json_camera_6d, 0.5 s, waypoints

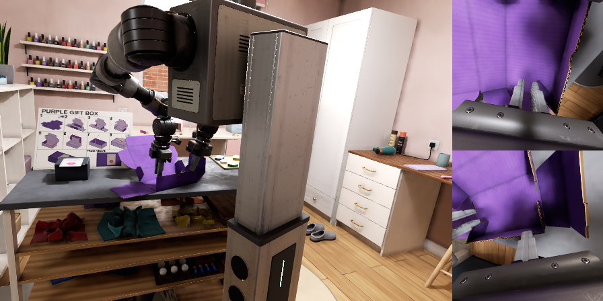R -150 78 1196, -36 91 19, 67 10 74, 0. L -291 94 1147, -21 91 37, 57 42 -70, 15. Base. Camera 1238, 9 -97 -23
{"right": {"position": [-0.150, 0.078, 1.196], "rotation": [-0.654, -0.391, 0.647, 0.667, 0.105, 0.738], "gripper": 0.000}, "left": {"position": [-0.291, 0.094, 1.147], "rotation": [0.792, -0.066, 0.607, 0.575, 0.417, -0.704], "gripper": 0.015}, "base": [0.000, 0.000, 0.000]}

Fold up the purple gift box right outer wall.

{"right": {"position": [-0.150, 0.082, 1.197], "rotation": [-0.648, -0.400, 0.648, 0.674, 0.096, 0.733], "gripper": 0.000}, "left": {"position": [-0.296, 0.067, 1.138], "rotation": [0.847, -0.054, 0.529, 0.505, 0.395, -0.767], "gripper": 0.016}, "base": [0.000, 0.000, 0.001]}
